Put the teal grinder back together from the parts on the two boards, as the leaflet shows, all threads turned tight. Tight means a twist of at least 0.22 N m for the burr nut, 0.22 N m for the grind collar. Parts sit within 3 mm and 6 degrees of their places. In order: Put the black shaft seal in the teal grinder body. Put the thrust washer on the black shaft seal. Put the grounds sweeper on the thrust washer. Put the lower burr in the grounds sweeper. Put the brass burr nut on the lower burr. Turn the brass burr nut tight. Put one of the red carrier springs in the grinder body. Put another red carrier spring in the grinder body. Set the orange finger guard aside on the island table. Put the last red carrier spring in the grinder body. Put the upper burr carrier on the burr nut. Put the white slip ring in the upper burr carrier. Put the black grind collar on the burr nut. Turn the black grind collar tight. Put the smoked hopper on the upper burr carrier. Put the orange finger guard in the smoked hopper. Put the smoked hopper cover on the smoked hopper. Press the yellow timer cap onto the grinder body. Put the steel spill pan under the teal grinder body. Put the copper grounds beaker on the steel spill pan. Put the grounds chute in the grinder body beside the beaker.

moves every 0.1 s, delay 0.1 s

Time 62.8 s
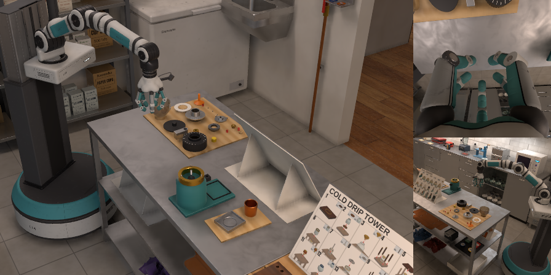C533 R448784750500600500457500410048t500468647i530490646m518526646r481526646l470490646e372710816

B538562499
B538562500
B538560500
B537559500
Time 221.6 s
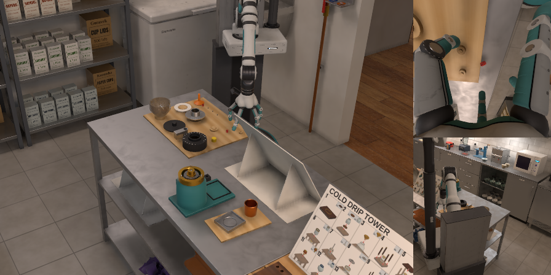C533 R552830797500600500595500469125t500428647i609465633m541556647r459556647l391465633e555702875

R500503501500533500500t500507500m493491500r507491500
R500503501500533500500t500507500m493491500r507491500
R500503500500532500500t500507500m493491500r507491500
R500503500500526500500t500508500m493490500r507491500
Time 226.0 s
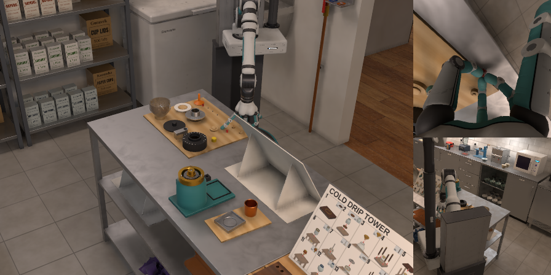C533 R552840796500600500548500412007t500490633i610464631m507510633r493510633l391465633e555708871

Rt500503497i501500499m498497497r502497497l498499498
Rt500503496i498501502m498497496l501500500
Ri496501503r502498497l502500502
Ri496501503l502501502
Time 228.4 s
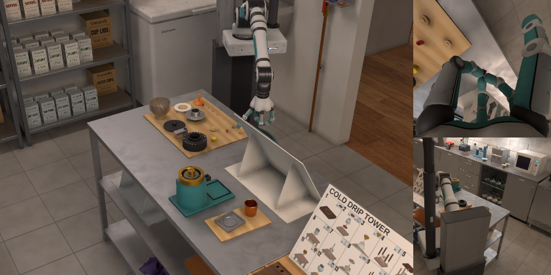C533 R568821771500600501554500416006t500490633i597468640m507509633r493509633l400468639e562719865

R502503497
hold
hold
R499499501
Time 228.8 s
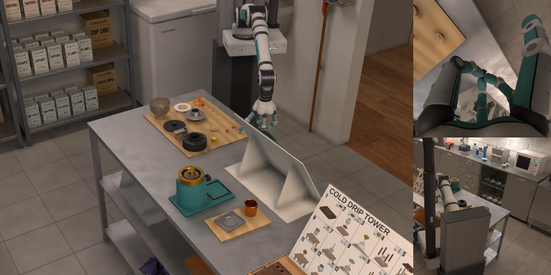C533 R569822768500600500554500416006t500490633i597468640m507509633r493509633l400468639e563724864

Rr503499499l502500501
hold
R499499501
Rr503498498
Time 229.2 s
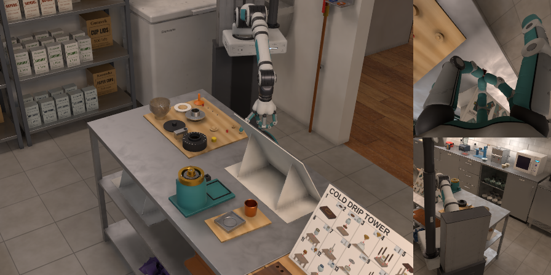C533 R569822768500600500554500416006t500490633i597468640m507509633r494509633l402468640e563723864

hold
R499499501m497498498
hold
hold
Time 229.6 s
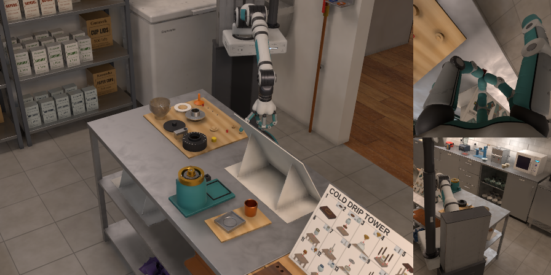C533 R569823768500600500554500416006t500490633i597468640m507509633r494509633l402468640e563723864

R500500501497500505500
R500502501494500510500
R501503502492500512500
R500503502491500513500
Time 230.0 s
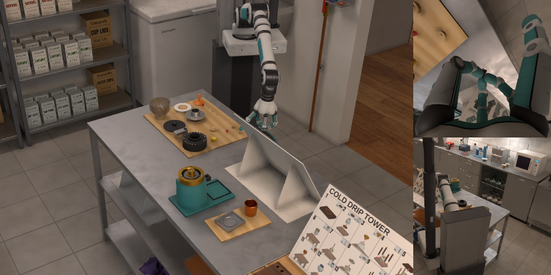C533 R569823768490599494554500416006t500490633i597468640m507509633r494509633l402468640e565721865

R501503502491500514500
R501503502491500514500
R501504502491500514500
R501504502491500514500
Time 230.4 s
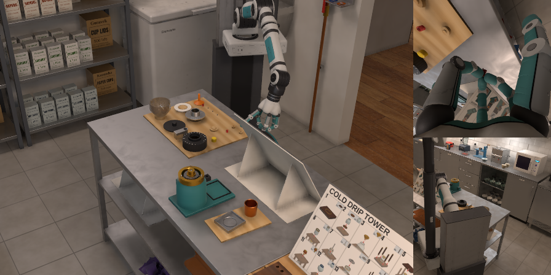C533 R569825768471594481554500416006t500490632i597468640m507509633r494509633l402468640e571716868

R501503502491500514500
R500503502491500514500
R500504501492500513500
R500503501493500511500
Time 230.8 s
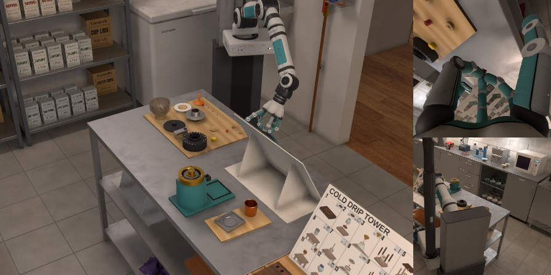C533 R569827768452582469554500416006t500490632i597468640m507509633r494509633l402468640e577716869

R500502502496500506500
hold
hold
R499503500
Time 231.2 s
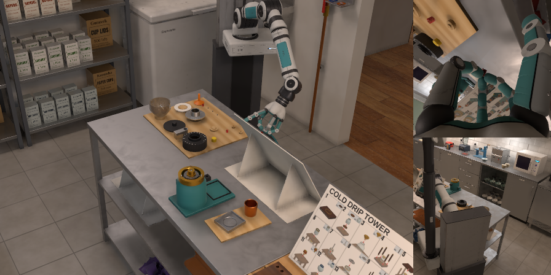C533 R569828768446577465554500416006t500490632i597468640m507509633r494509633l402468640e580718869

R499508500
R499512501
R499515501
R499516501
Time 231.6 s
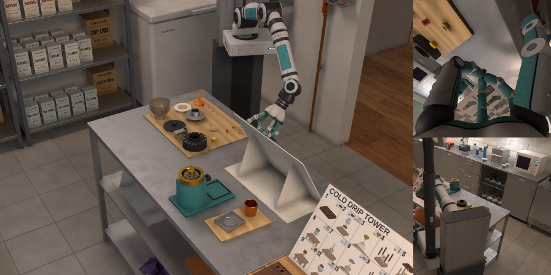C533 R569832768446577466554500416006t500490632i597468640m507509633r494509633l402468640e580720868

R499514501
R499510501t500502499r503498497
R500506501
R500504501
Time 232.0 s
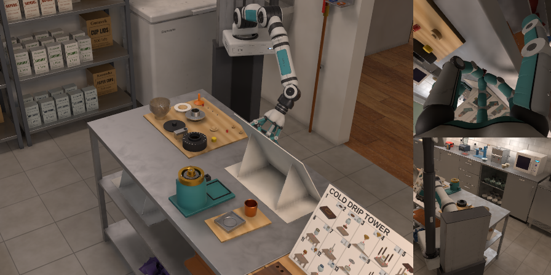C533 R569838768446577466554500416006t500490633i597468640m507509633r494509633l402468640e581725866

R499504501
R499503501
R499502501
R499501501
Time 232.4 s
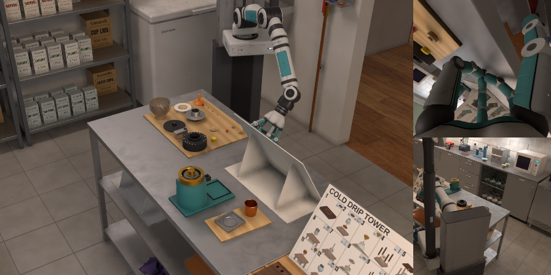C533 R569839768446577465554500416006t500490633i597468640m507509633r493509633l402468640e581726866

hold
hold
R499499501501499498500
R498498500503499496500
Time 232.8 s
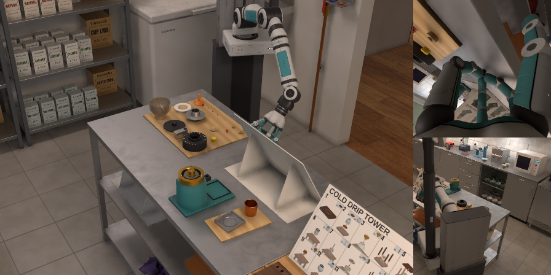C533 R569839768447577465554500416006t500490633i597468640m507509633r493509633l402468640e581726866

R497497500504500494500
R497498500504501493500
R498499500504500494500
R499500500503500495500
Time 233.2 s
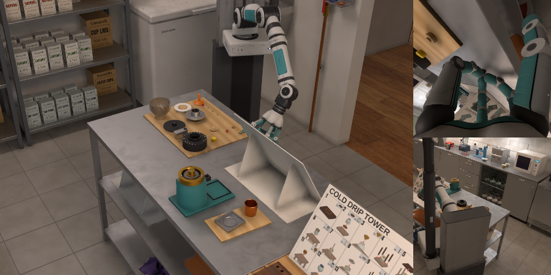C533 R569839768453583470554500416006t500490633i597468640m507509633r493509633l402468640e579725866

R499500500
R499501501
hold
hold
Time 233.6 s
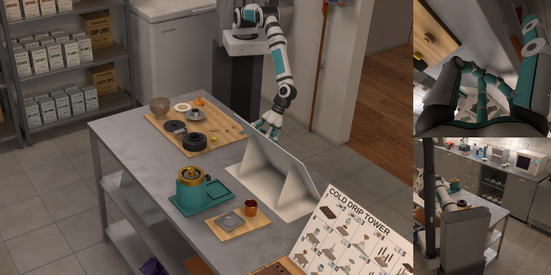C533 R569840768456585472554500416006t500490633i597468640m507509633r493509633l402468640e577725865

hold
Rt500501499m499499500r502499499
R498500501t500500501m500499500r500499500
Rt500499500m500501500r500501500
Rm501501500r499501500
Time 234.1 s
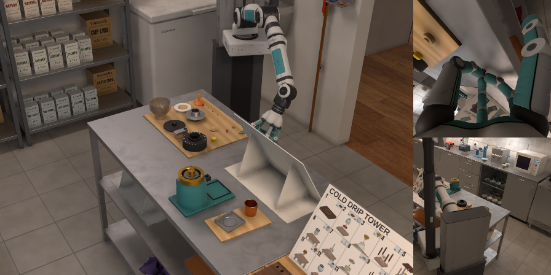C533 R569839768456585472554500416006t500490633i597468640m507509633r493509633l402468640e577725865

Rt500498500m501502500r499502500
Rt500498500m501502500r499502500
Rt500495500i501500499m503504500r497505500l499500499
Rt500494500i508497495r496506500l493498495
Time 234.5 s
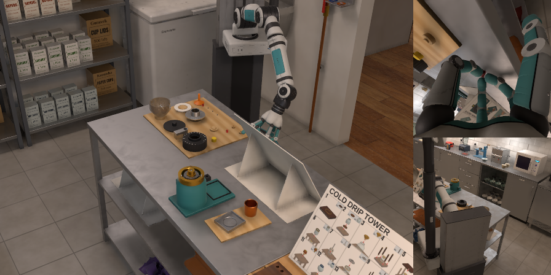C533 R569840768456585472554500416010t500488633i597468640m508511633r492511632l402468640e577725865

Ri509497494m502503500r498504500l489497492
Ri509497494r500501501l489497492
Ri508498493l492497493
Rt500500499i507498495r501499500l495498496
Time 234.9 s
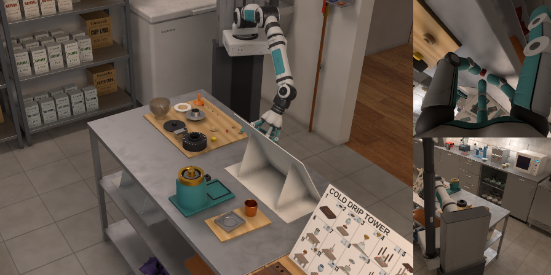C533 R569840768456585472554500416020t500482633i607465634m510514633r489515633l391465633e577725865

hold
Ri503499498
hold
R500497501
R500494501
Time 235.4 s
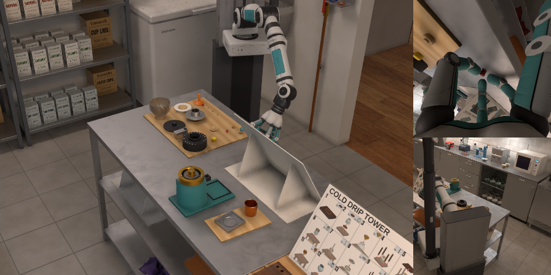C533 R569840768456585472554500416019t500482632i613463629m511514633r490515633l388463630e577725865

R500492502
R501491502
R501490501
R501491501
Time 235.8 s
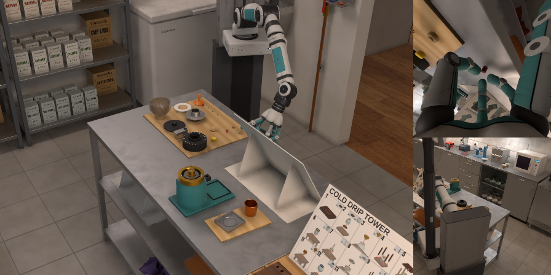C533 R569837769456585472554500416019t500482632i613463629m511514633r490515633l388463630e577723866

R500491502
R500490502
R500488502t500496500m502503500r498503500
R499486501t500493500m504506500r496505500
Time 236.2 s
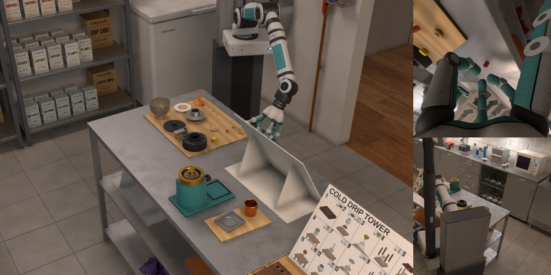C533 R570833769456585472554500416019t500482632i613463629m511514633r490515633l388463630e577720867

R498481499t500490500m506508500r494508500
R496476499r495506500
R496477499501500499500
R497483499502500497500
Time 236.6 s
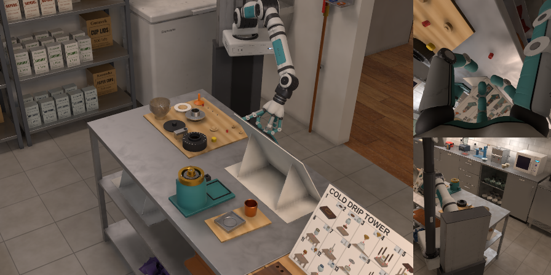C533 R569826769456585472554500416037t500473632i613463629m516521633r485521633l388463630e577716869

R497490500504500493500
R497494500507500489500
R497496500509500486500l500500499
R497497500510500485500
